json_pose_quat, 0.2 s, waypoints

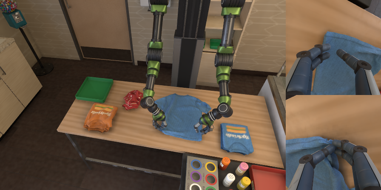R 618 -127 31, 14 12 -98, -14 -98 -14, 0, tips 0 -4 141, 12 6 144, -12 7 144. L 618 142 60, 14 -21 -97, 18 -95 24, 14, tips 0 16 145, 12 -15 147, -12 -15 147. Base. Camera 1370 -18 1190, -66 -19 -73, -22 97 -6
{"right": {"position": [0.618, -0.127, 0.031], "rotation": [0.064, -0.993, 0.077, -0.065], "gripper": 0.000, "thumb": [0.000, -0.004, 0.141], "index": [0.012, 0.006, 0.144], "middle": [-0.012, 0.007, 0.144]}, "left": {"position": [0.618, 0.142, 0.060], "rotation": [0.115, 0.987, 0.100, 0.061], "gripper": 0.014, "thumb": [0.000, 0.016, 0.145], "index": [0.012, -0.015, 0.147], "middle": [-0.012, -0.015, 0.147]}, "base": [0.000, 0.000, 0.000]}

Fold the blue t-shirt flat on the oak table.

{"right": {"position": [0.618, -0.128, 0.026], "rotation": [0.057, -0.994, 0.072, -0.066], "thumb": [0.000, 0.017, 0.128], "index": [0.012, -0.011, 0.135], "middle": [-0.012, -0.012, 0.135]}, "left": {"position": [0.618, 0.142, 0.061], "rotation": [0.107, 0.988, 0.098, 0.061], "gripper": 0.015}}
